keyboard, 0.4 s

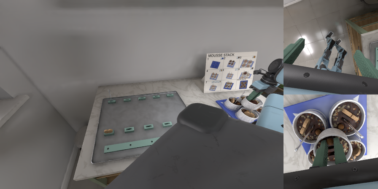R 675 429 443, 1 100 1, 99 -1 17, 15. L -395 202 -126, 0 100 -1, 36 1 93, 110. Base. Head -39 42. Camera 537, 0 67 74, 100 0 0

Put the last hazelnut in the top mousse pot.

R> z15
